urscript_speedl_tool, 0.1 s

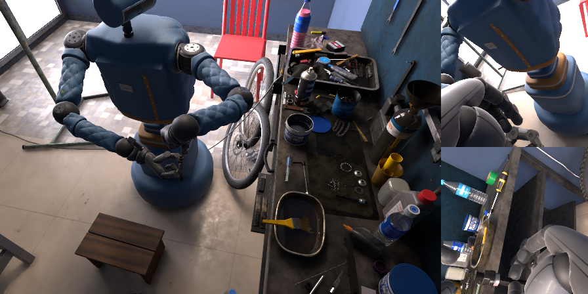R -135 789 590, 97 -3 23, 22 44 -87, 0, tips 18 36 107, 24 53 109, 6 45 63, -14 43 56. L -138 702 589, 0 100 0, 57 0 -82, 33, tips 17 -22 124, 26 -71 125, 6 -72 125, -13 -40 67. Camera 876, 0 76 65, 100 0 0

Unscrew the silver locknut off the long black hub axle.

speedl(in_tool([0.000, 0.000, 0.000, 0.00, 0.00, 0.00]), a=5) # right
rq_move(255) # right
set_thumb([0.000, 0.000, 0.000]) # right
set_index([0.000, 0.000, 0.000]) # right
set_middle([0.000, 0.000, 0.000]) # right
set_ring([0.000, 0.000, 0.000]) # right
speedl(in_tool([-0.001, 0.002, 0.007, 0.02, 0.00, 1.03]), a=5) # left
rq_move(179) # left
set_thumb([0.000, -0.014, -0.005]) # left
set_index([0.001, 0.011, -0.005]) # left
set_middle([0.000, 0.015, -0.005]) # left
set_ring([0.000, 0.000, 0.000]) # left
